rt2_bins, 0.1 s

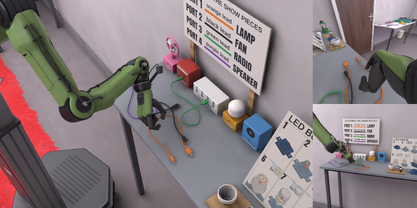R 271 -525 53, 20 -52 -83, -94 -34 -2, 13, tips 17 27 107, 17 67 107, 6 43 75, -10 40 66. Base. Camera -347 -1154 1127, 47 49 -74, 66 -75 -8

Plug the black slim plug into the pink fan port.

0 128 128 123 128 128 128 220 128 128 128 128 128 128 128 128 128 128 128 128 128 128 128
